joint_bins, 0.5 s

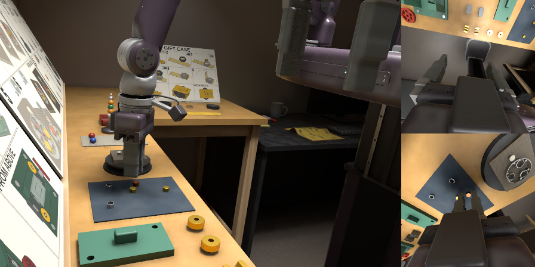R joints -9 57 21 82 -1 20 39, 477 -126 41, 0 -1 -100, -50 -87 1, 18. L joints 4 4 21 119 0 36 -4, 357 211 287, 0 0 -100, 0 -100 0, 94. Torso joints 879. Base. Camera 600 475 304, -39 -88 -28, -92 37 10

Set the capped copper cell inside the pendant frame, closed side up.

127 133 128 125 128 126 136 50 128 128 128 128 128 128 128 255 128 128 128 128
